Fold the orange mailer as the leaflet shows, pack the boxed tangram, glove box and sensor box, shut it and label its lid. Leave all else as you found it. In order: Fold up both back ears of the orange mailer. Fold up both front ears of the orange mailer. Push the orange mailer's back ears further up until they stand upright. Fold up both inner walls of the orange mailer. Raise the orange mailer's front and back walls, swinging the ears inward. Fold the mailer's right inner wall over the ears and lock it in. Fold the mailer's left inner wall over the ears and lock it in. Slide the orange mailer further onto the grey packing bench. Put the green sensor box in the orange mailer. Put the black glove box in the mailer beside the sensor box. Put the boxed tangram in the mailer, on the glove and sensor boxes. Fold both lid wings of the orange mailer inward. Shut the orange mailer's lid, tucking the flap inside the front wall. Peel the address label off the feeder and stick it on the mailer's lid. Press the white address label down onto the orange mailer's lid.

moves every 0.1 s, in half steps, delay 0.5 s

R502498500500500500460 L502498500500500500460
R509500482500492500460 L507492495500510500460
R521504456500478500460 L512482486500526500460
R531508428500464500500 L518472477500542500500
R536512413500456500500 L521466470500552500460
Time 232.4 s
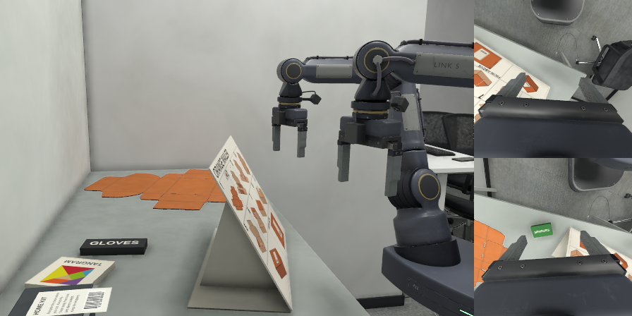C511 R536558555500600500549500413110e614499565 L561555446500600500549500413110e638501435

R539514404500452500460 L523462468500558500460
R541514404500450500460 L523462468500558500460
R542514402498448500460 L525462469500560500460
R542514402498450500460 L523462470500560500461
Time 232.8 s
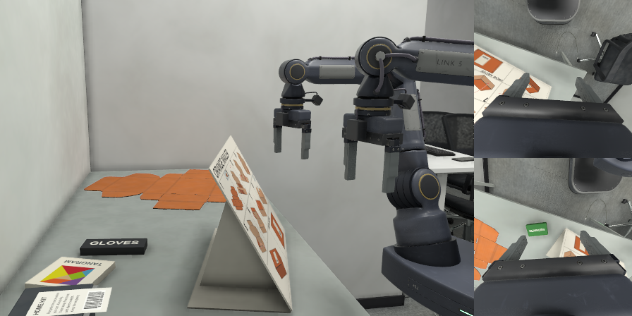C511 R539559547500600500561500420095e615499565 L563552444500600500534500406080e640501433

R536512411498456500463 L522464472500554500500
R530510426500464500500 L518472477500544500500
R520506452500476500500 L514482486500528500500
R511502478498488500500 L507490493500514500500
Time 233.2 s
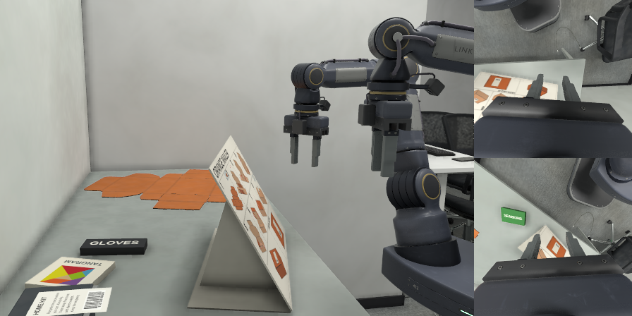C511 R546562530500600501582500442044e615500566 L566545438500600500499500400031e642501430

hold
R502498502
R502498502
hold
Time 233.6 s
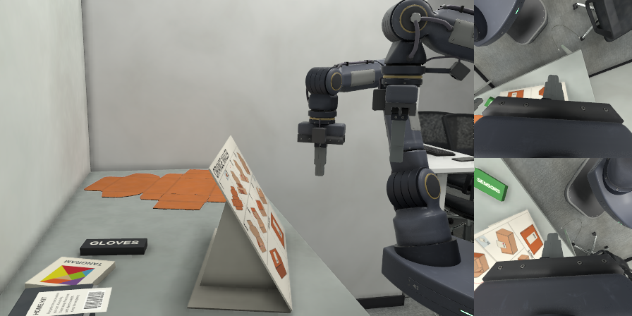C511 R552565513500600501595500469000e611499565 L570539433500600500464500407000e645501427

hold
R502498502 L504498501
hold
hold
R504498499
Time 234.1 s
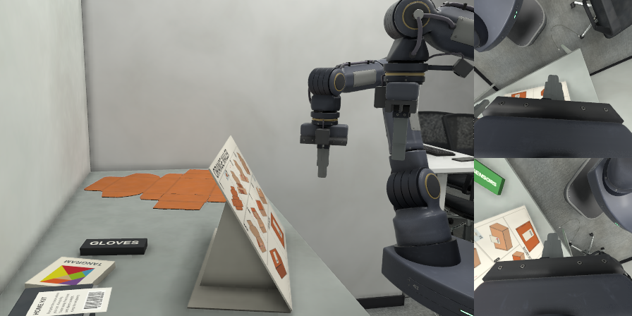C511 R553565512500600500596500471000e611499565 L570538433500600500461500408000e645501427

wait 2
B501496499
B502490496
B503483493
B504476491
B506469489
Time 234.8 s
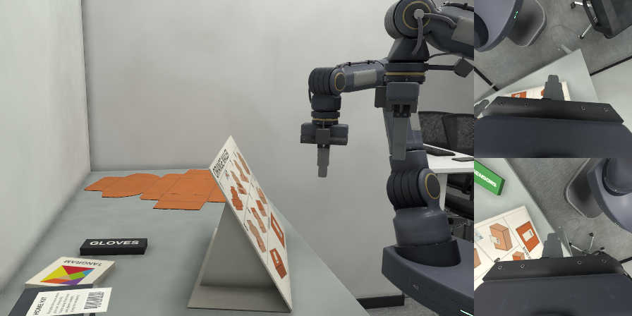C511 R553565512500600500596500471000e611499565 L570538433500600500461500408000e645501427

B507462487
B508456484
B508450482
R501498504500500500500 B509446480
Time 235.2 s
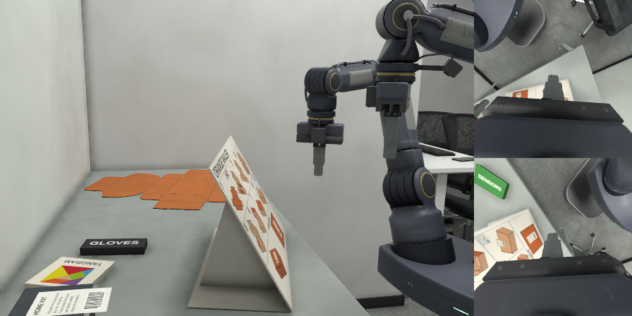C511 R550565517500600500595500470000e609499568 L566538437500600500460500408000e642501430

B510441478
B511437477
B511434476
L504498499 B512428474
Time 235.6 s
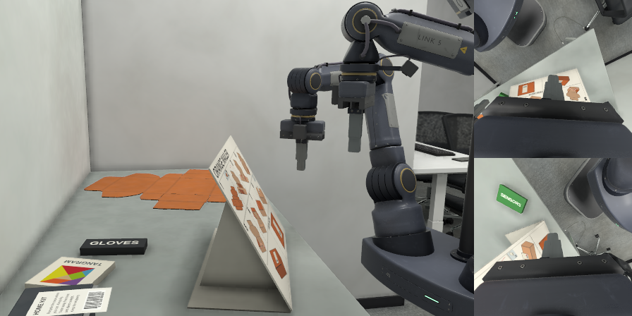C511 R541565534500600500594500466000e602499581 L554538454500600500456500410000e630501442

B512427473
B512425472
B512425472
B512425473
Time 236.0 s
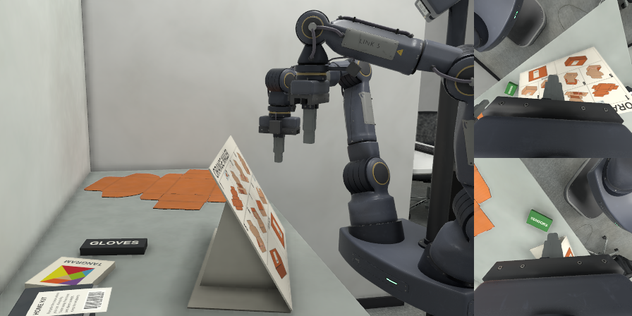C511 R526565564500600500592500460000e590499610 L533538484500600500450500413000e607501469

B513423472
B513424472
B512425472
B511429474
